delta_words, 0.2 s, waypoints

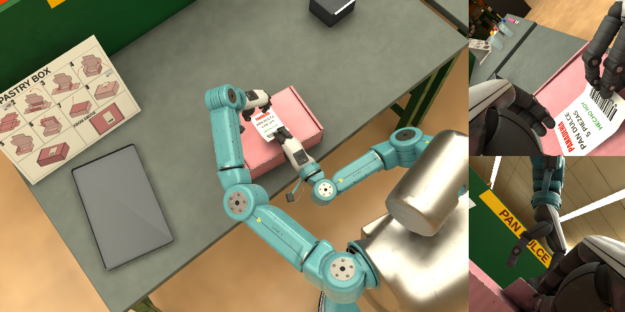R 40 1417 689, -42 50 76, -26 -87 42, 0, tips 14 41 123, 19 51 125, 4 52 124. L -24 1396 757, -4 100 6, -82 1 -58, 38, tips 15 -21 125, 21 -73 125, 4 -74 126. Base. Camera 1527, -6 91 40, 100 6 0

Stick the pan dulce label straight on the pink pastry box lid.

R near 1 tipaway 0t500501500i500499500m499500500 L right 10 down 12 away 6 close 1t500500500m500500500 B500500500
